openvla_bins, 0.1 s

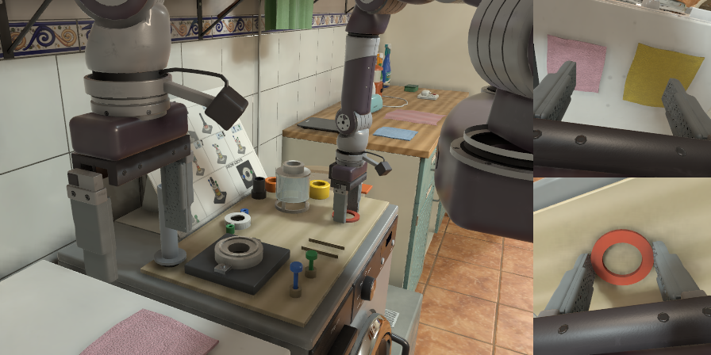R 191 82 1114, -1 94 35, -56 28 -78, 64. L -115 58 436, -1 94 35, -46 30 -83, 94. Base. Camera 1339, 2 -94 -35

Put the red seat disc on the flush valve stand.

126 121 124 128 126 127 149 128 128 128 128 128 128 255 128 128 128
